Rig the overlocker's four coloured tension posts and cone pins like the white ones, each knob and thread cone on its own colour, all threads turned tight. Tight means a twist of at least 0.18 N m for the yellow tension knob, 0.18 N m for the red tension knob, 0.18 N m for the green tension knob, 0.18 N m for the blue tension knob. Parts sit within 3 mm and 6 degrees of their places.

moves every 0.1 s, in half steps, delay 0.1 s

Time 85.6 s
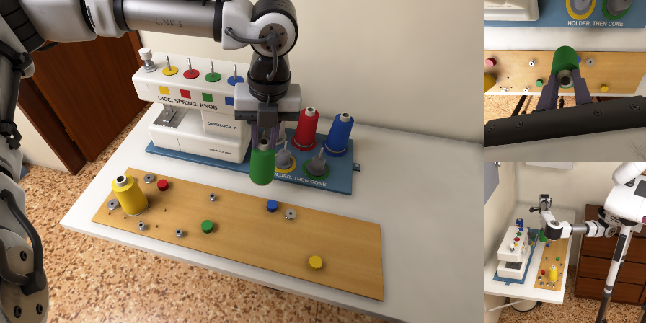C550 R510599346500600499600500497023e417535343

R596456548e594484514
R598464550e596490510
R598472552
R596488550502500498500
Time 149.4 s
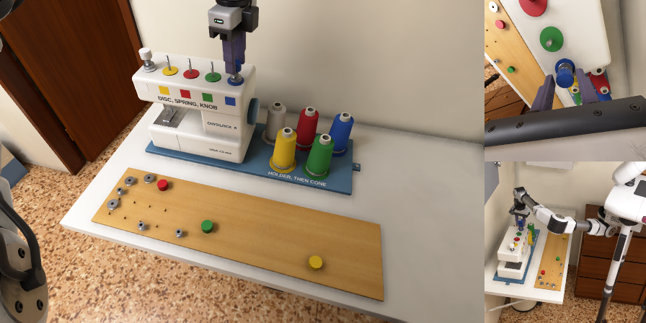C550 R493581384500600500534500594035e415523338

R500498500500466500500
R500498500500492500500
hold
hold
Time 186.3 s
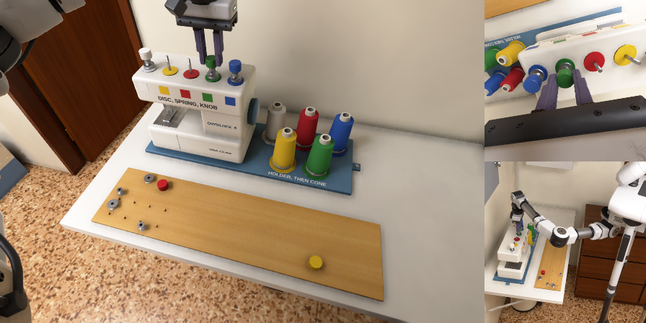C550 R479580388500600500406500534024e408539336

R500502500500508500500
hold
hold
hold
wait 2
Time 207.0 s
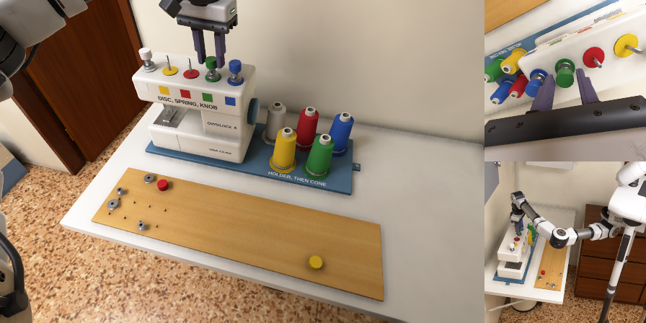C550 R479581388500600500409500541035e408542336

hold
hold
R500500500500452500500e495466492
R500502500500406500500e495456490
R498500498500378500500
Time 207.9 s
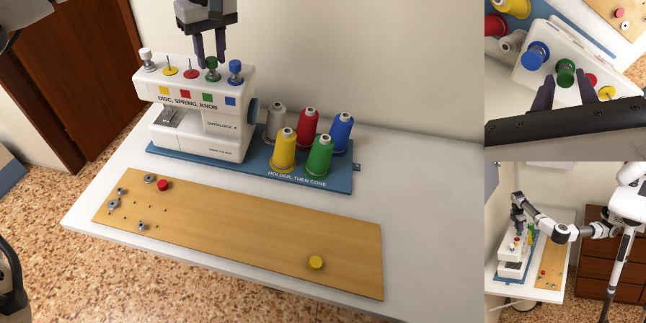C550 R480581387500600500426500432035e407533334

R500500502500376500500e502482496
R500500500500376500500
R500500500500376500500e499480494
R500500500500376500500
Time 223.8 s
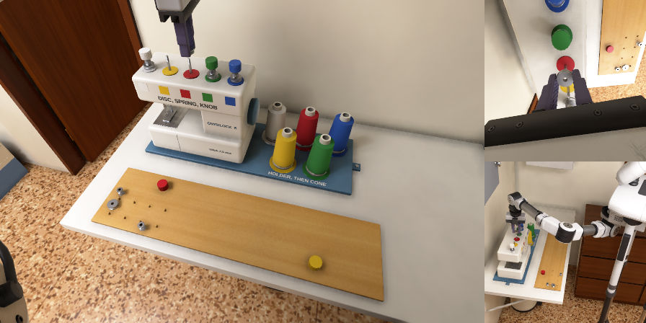C550 R467575391500600500484500401023e401527330

hold
R498512500
R496522500
R496524500
R498520500
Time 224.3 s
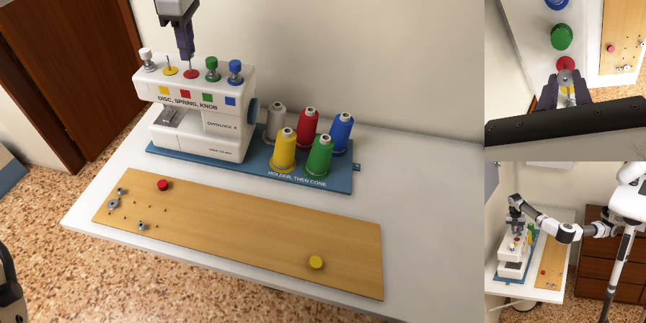C550 R466578391500600500484500401023e401528330

R500524500
R500532500
R500534500e496512500
R500532500e496510500
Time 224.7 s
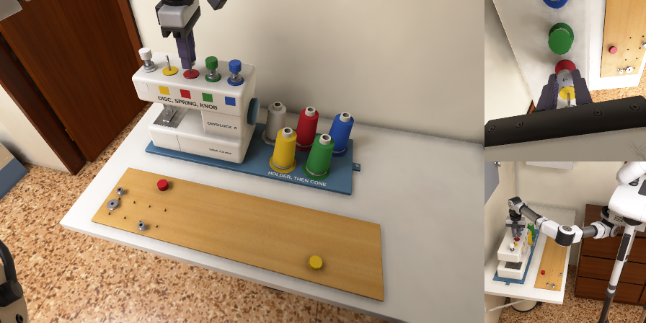C550 R466583391500600500484500401024e400531330

R498526500e496508500
R498518500
R500508500
hold
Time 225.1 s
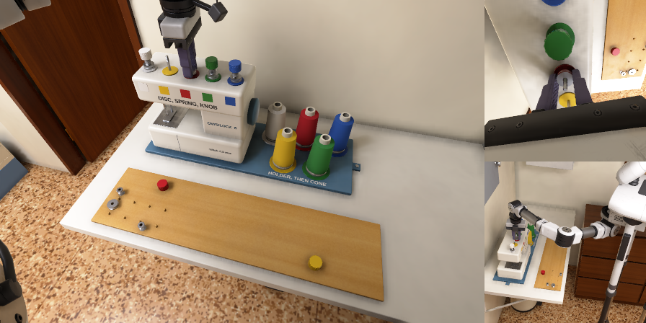C550 R466588391500600500484500401023e399533331

hold
R500500500500500500512
hold
hold
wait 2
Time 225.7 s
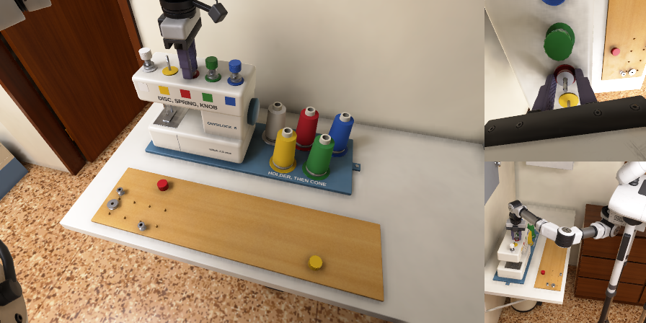C550 R466588391500600500484500401036e399533331

hold
R500498500
R500482500
R500462500
R495438494500492500500
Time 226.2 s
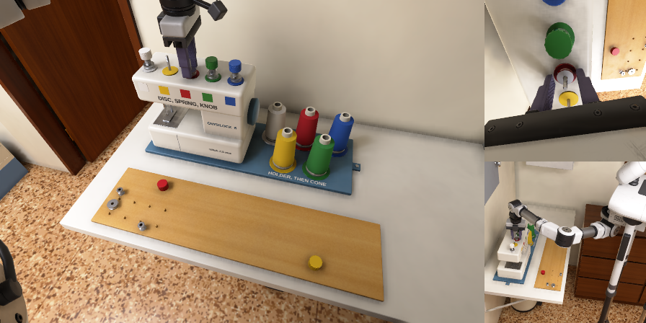C550 R466586391500600500484500401035e399533330

R486426485500484500500e494458485
R471436473500474500500e475462472
R460462460500468500500e460470464
R446502449498462500500e441490456
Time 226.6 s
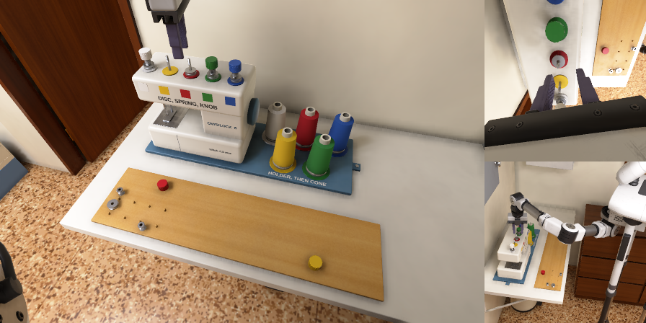C550 R462573388500600500497500400035e398526327

R440532444498462500500e432500449
R438554442498462500500
R440564444500462500500
R444570448500462500500
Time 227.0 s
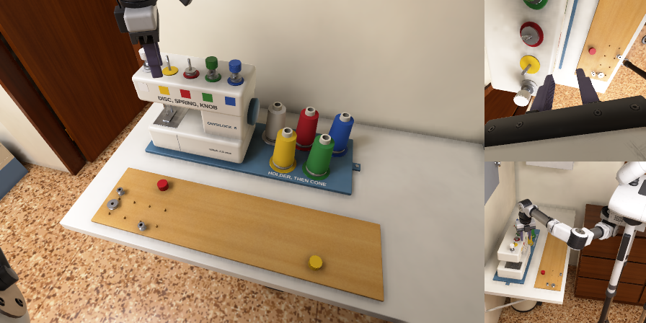C550 R451580377500600500523500403035e385525318

R446574449500462500497e446522449
R449576451498462500500e453520451
R449576453498462500500
R451578455500464500500
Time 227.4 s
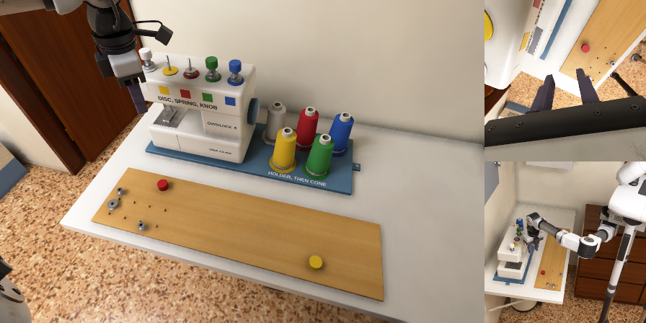C550 R440595366500600500548500412034e374530307

R453580455500464500497
R453582455500462500500e465526451
R453582457500462500497
R453582457500462500500
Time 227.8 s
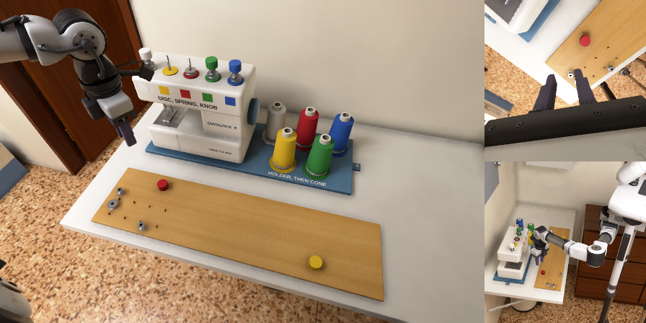C550 R430611357500600500569500428026e366537298

R457582458500462500500
R460578462498462500500
R464572468500464500500
R475556476500470502500e487522475
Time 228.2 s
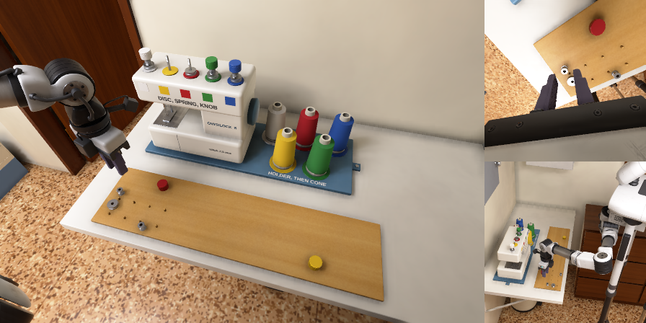C550 R422627349500600500586500449026e360544289

R486540485500478502500e493514487
R493524495e500510500
R496518500500496500500e500510500
hold
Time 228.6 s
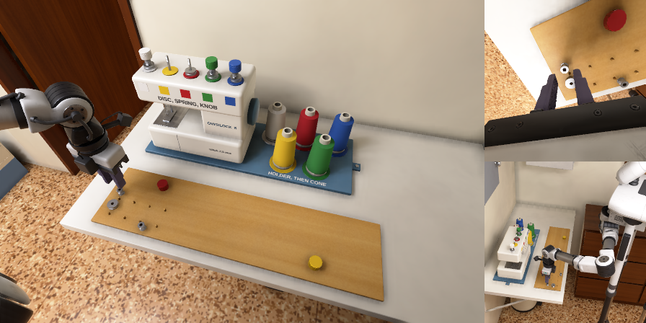C550 R419635347500600500592500460026e358549285

R500502500
hold
hold
hold
R500516500
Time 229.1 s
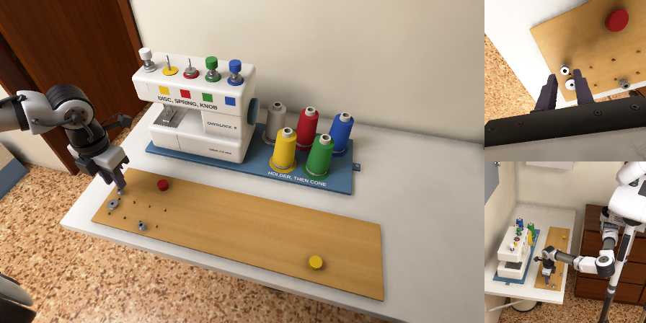C550 R419636347500600500592500460026e358549285

R498530500
R498540500
R498538500500500500497
R500528500
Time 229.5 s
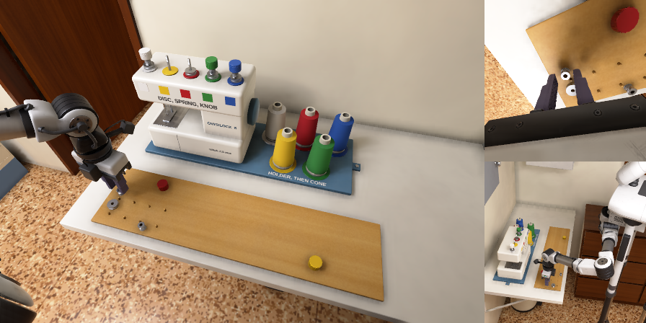C550 R419641347500600500592500460026e359552286

R500514500
R500504500500500500497
R500500500500500500497
R500500500
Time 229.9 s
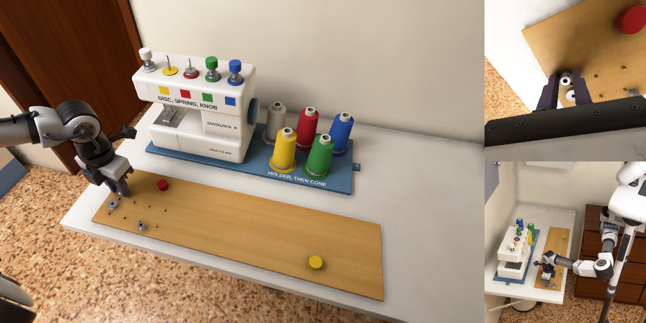C550 R419644346500600500592500460020e359555286

R500500500500500500497
hold
R500500500500500500497
hold
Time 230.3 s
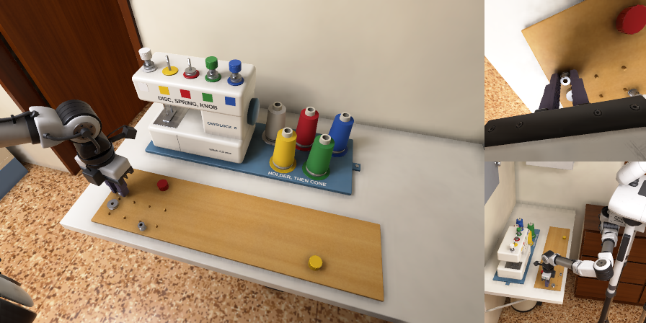C550 R419644346500600500592500460015e359555286

R500500500500500500497
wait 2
R500478500
R502450500500500500497
R507418505500496500500e500450498
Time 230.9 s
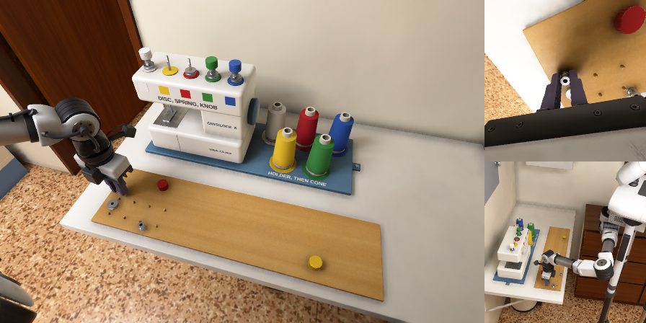C550 R419642346500600500592500460015e359554286

R513400511500490500500e505442506
R522390520500484500500e512440517
R531392527500480500500e514446523
R538396536500476500500e522450536
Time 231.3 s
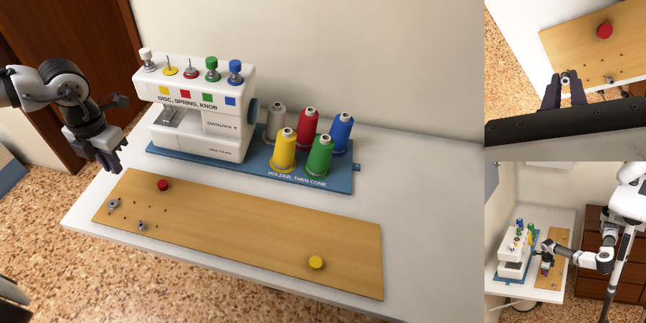C550 R423619350500600500595500470014e360541288

R545400544500476500500e529454547
R553406549500476500500e536454555
R558412554500476500500e543458560
R562418558500476500500e551460565
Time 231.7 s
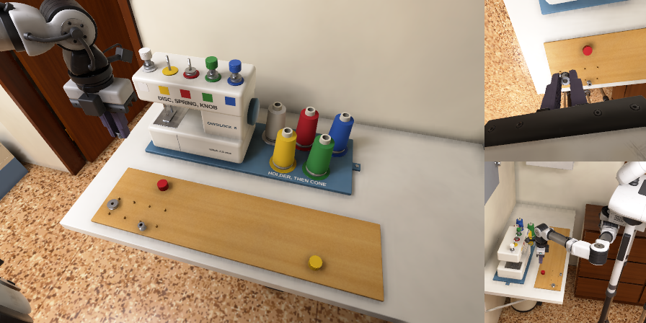C550 R431602358500600500599500484014e365533295

R565422562500478500500e555462565
R567426565500478500500e561464566
R569432567500476500500e567468565
R574438569502476498500e573472565
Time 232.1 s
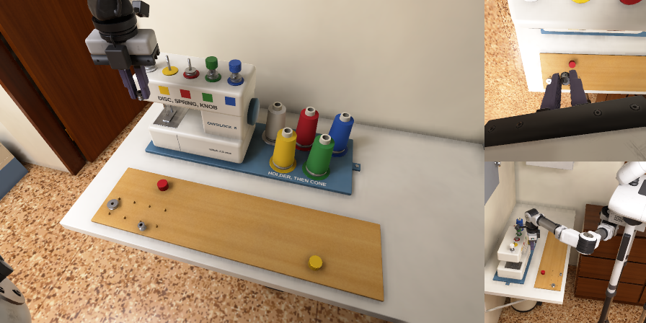C550 R444586371500600500600500500014e376525308

R576442570502476500500e579474562
R576448572500478500500e585480561
R572458569500478500500e584486555
R558476554502482500500e567494541
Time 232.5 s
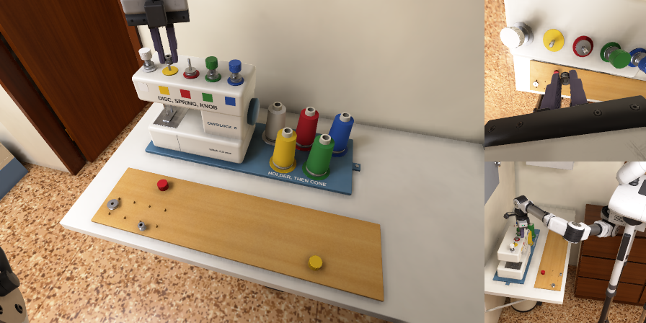C550 R461574387500600499598500519014e397520324

R540492536502486500500e545498525
R518506518
R505512508
R500510502
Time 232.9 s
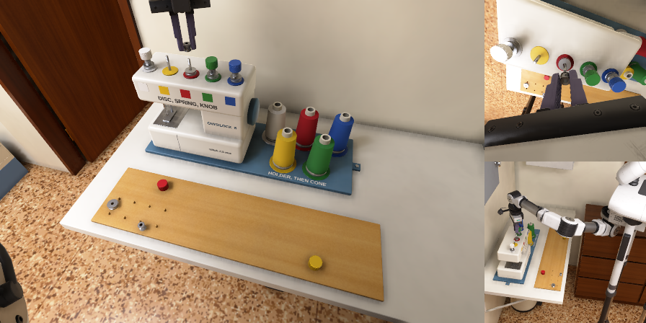C550 R466574392500600500597501525014e403520328

hold
hold
R498512498
R498524498
R498528498
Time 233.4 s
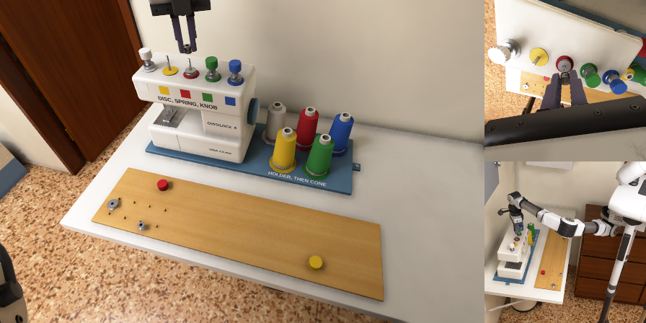C550 R467575392500600500597500525014e402521328

R498524500500498500500
R498526500
R500532500
R500530500
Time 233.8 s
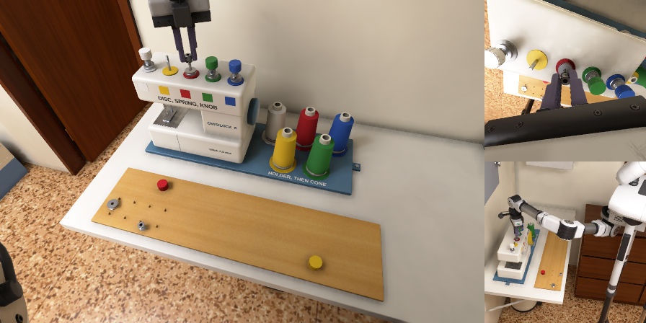C550 R466580391500600500597500525014e401523329

R500522500
R500510500500500500497
hold
hold
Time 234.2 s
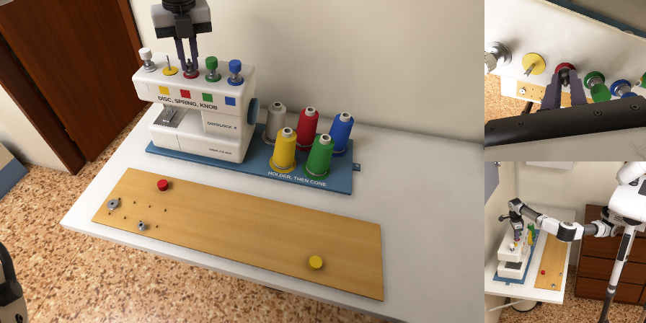C550 R466585391500600500597500525014e401526329

hold
hold
hold
R500502500500500500511
Re500494498
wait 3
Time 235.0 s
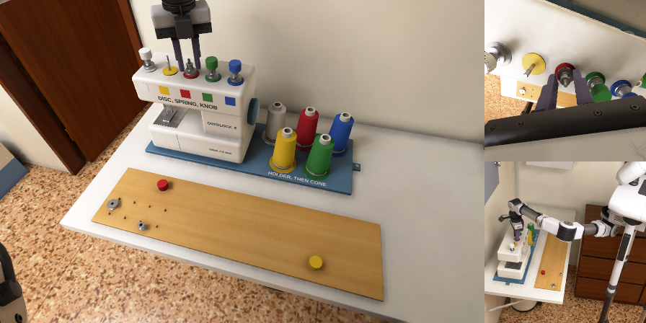C550 R466585391500600500597500525025e401525329

hold
R500486500
R500464500
R500442500
R500426498e509466491
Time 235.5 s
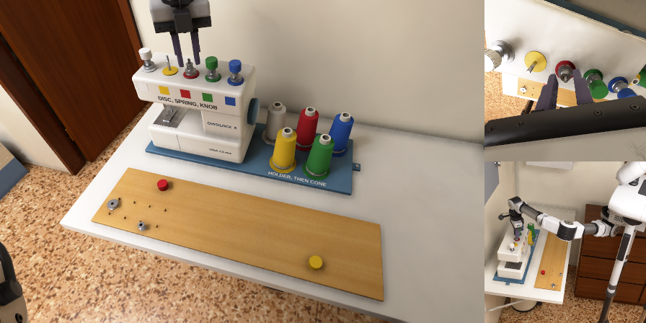C550 R466581391500600500597500525025e401524329

R495436486500498500500
R484460465500492500500e474490481
R470500443500484500500e445514472
R458534424500476500500e427520459
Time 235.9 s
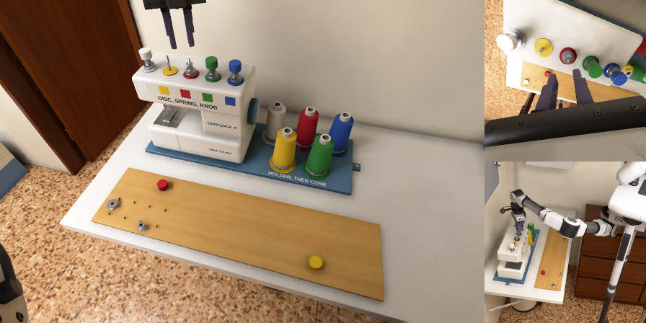C550 R463571385500600500595500531025e397520325

R453558416498472500500e424516450
R455572414498470500500e428516447
R460582422498470500511e436520450
R462590428500470500500e445526456
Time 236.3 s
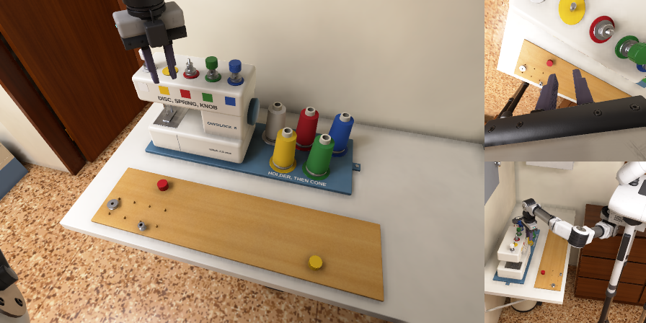C550 R455582370500600500588500547025e385522317

R465596437500472500500e454530463
R468600443498472500500e460532468
R473604451498470500500
R477608458500470500500
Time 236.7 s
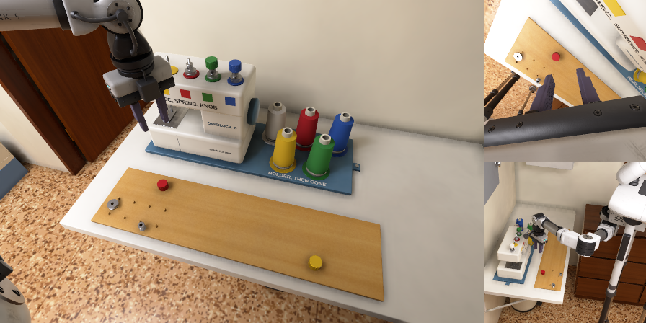C550 R449601358500600500577500564036e375528309

R483612468500470500500
R485614475500470500500e490552501
R490604485500474500500e497546506
R497584492500480500500
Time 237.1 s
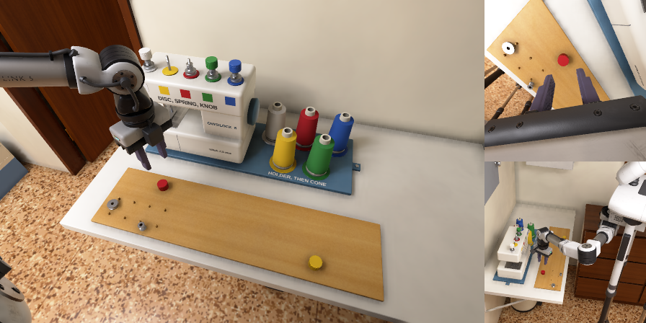C550 R445624352500600500562500578036e371538307

R500558496500488500500
R500536500500494500500
R498518500
hold
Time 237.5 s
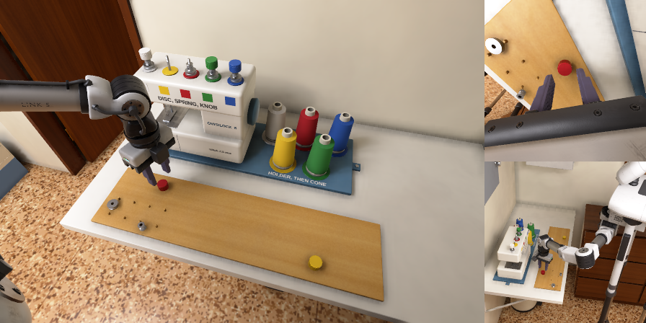C550 R445635351500600500556500583036e371545308

hold
hold
R500514500
R500530500
R500542500
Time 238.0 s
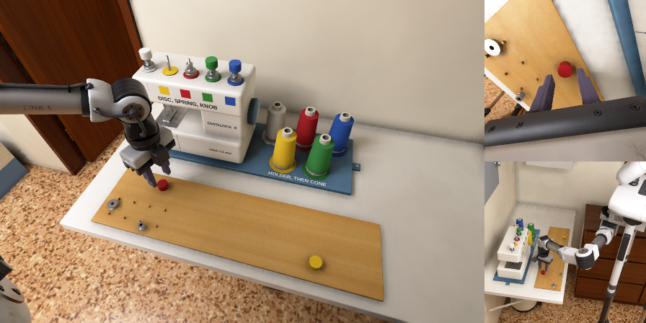C550 R445637351500600500556500583036e371546308

R498540500500500500493e503520506
R500528500e505510506
R500514500
R500506500502500500493
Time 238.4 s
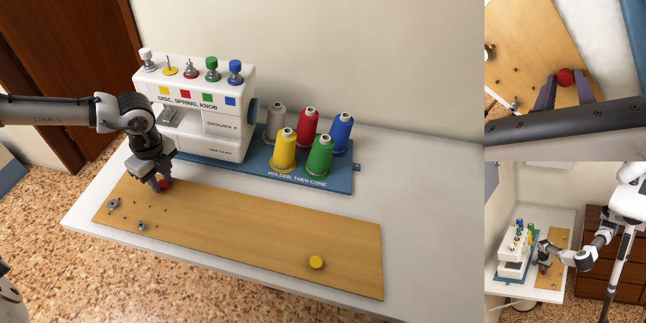C550 R445644351500600500556500583029e372550309

hold
R500500500500500500493
hold
R500500502500500500493
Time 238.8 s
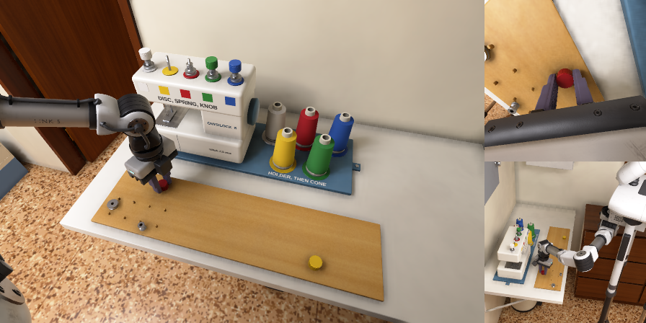C550 R445644351500600500556500583025e372551309

hold
hold
hold
R500476500
R500450498
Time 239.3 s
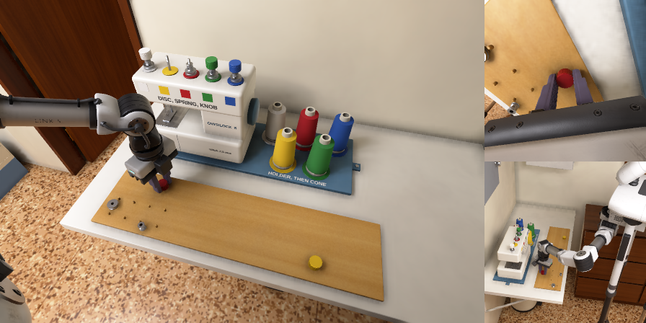C550 R445644351500600500556500583025e372551309

R500416500
R502396500e497440486
R505384508498494500500e501434490
R509382513498486500500e507432493
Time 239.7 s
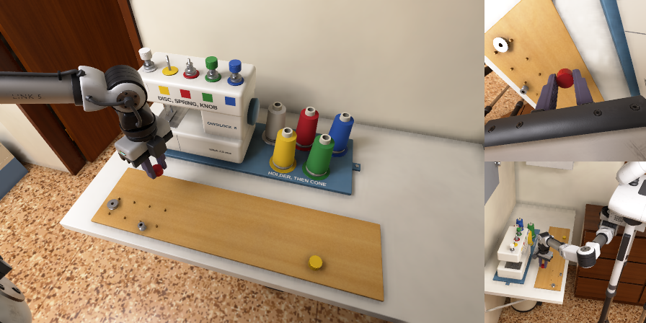C550 R445626351500600500556500583025e371543307

R515384525500476500500
R519388532500468500500
R525392544500464500500
R530398553500464500500e539448526
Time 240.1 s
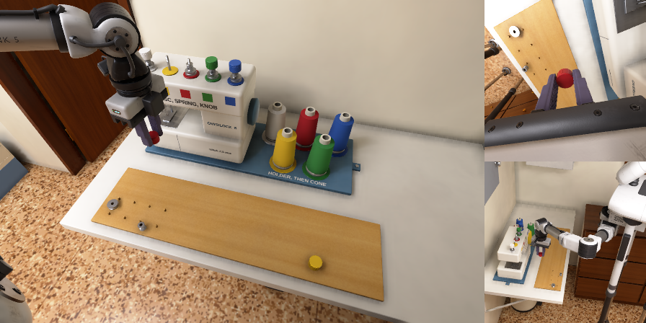C550 R449601358500600500537500593025e375528308

R535404563500464500500e550450535
R540410572500464500500e553474545
R543420580500464500500e556498554
R545430584500466500500
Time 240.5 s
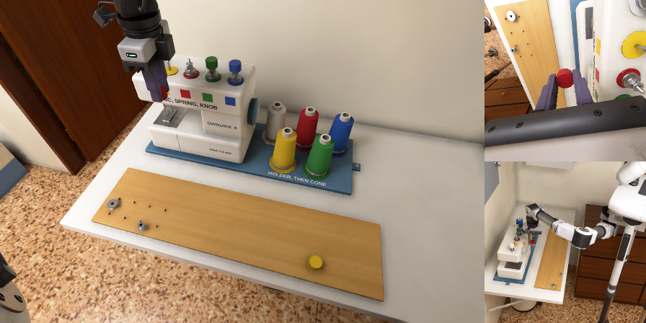C550 R455584370500600500515500599025e382522313

R547440588502466500500
R547452586502466500500
R538474570502472500500
R525494550502478500500
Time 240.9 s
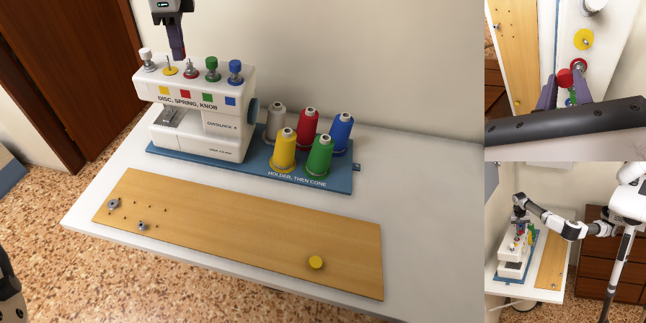C550 R465572388500600499489501599025e399520326

R511508527
R503514510
hold
hold
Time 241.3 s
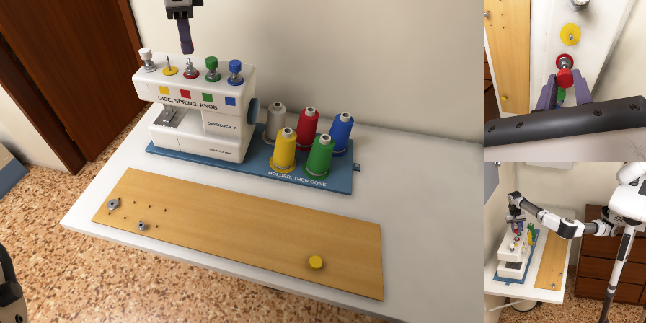C550 R467574391500600500485500599025e402522328

R500500500
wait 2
R500510500e500496498
R498520498
R498524498
R500520500
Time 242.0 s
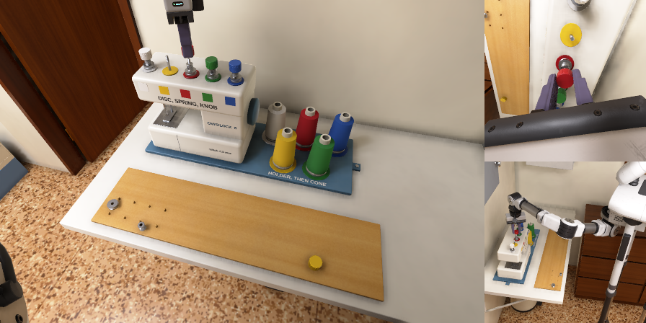C550 R467576391500600500485500599025e402522328

R500516500
R500514500
hold
hold
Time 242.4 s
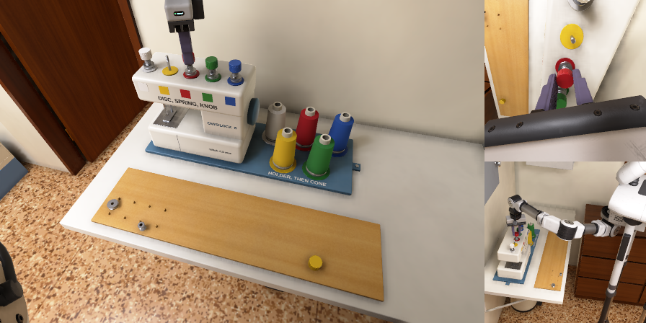C550 R466580391500600500485500599025e401523329

R500502500500546500500
R500502500500594500500e498514504
R500502500500622500500
R500502500500624500500e499520506
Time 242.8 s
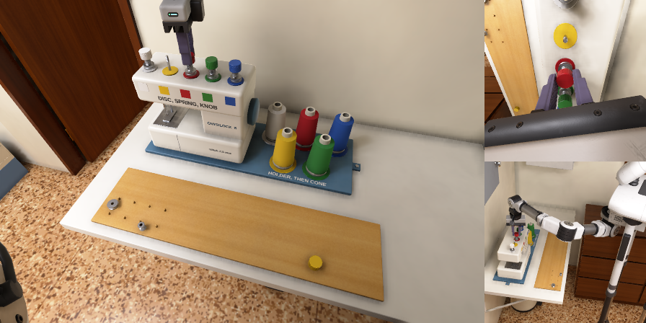C550 R466580391500600500514500599025e401525329

R500502500500626500500
R500502500500626500500e498518504
R500502502500624500500
R500502502500624500500e498514502
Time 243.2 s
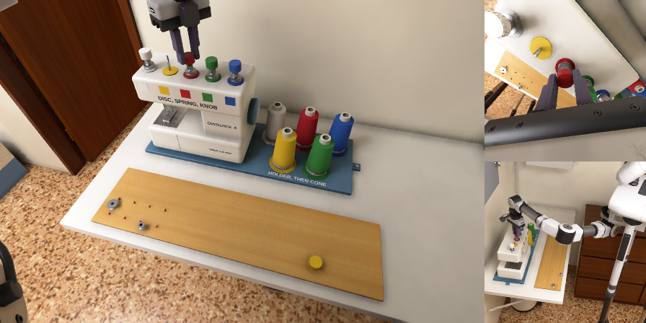C550 R466580391500600500585500553025e400529330

R500502502500624500500
R500502502500624500500e498514502
R500502502500624500500
R500502502500624500500e498516502
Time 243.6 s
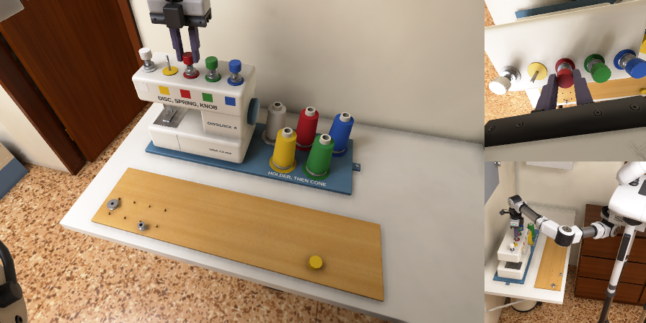C550 R466580391500600500596500471025e400533331

R500502502500624500500e498516502
R500502502500624500500e498510500
R500502502500624500500
R500502502500624500500e500512502
